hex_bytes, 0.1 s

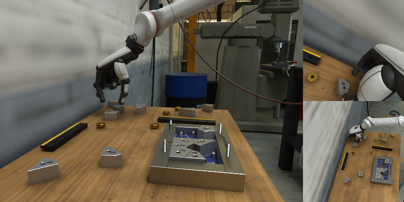R -144 164 836, -2 100 0, -93 -2 36, 35, tips 21 28 177, 22 106 178, 9 62 105, -14 57 93, -31 55 85. Base. Camera 243, 0 20 98, 100 -1 0

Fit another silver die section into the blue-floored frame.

7FF807830800800800BE9800800800800800800800800800800800800800800800800800800
